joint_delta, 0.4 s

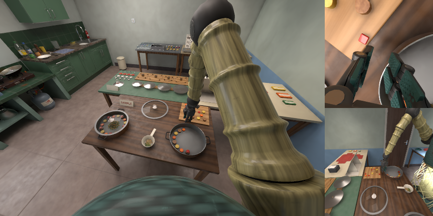R joints 124 -7 -9 106 44 -16 44, 729 -244 93, 11 0 -99, -99 -10 -11, 32. Torso joints 750. Camera 133 -4 802, 72 -3 -69, -4 -100 0

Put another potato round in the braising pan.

R418466400333484343612506
